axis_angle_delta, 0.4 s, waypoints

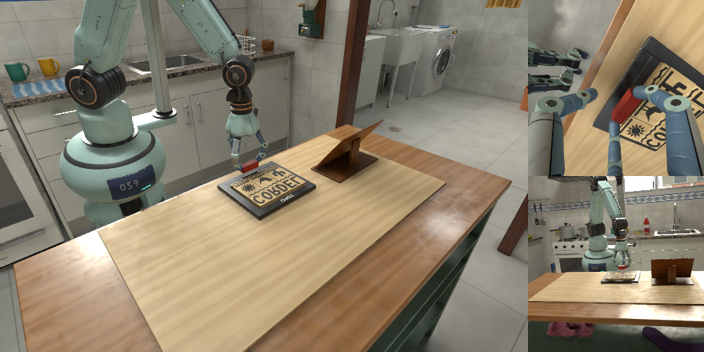R 327 253 70, 0 1 -100, 100 0 0, 60, tips 0 -38 146, 34 16 146, -33 16 147. Base. Camera 954 -209 496, -65 55 -53, 66 75 -2

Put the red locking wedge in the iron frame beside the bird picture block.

position: 0.1 0.1 -0.3; rotation: -0.50 -0.14 0.85 0.3; gripper: 4.5; thumb: 0.0 0.0 0.0; index: -0.8 -0.2 -0.2; middle: 0.8 -0.2 -0.2
base: 0.0 0.0 0.0
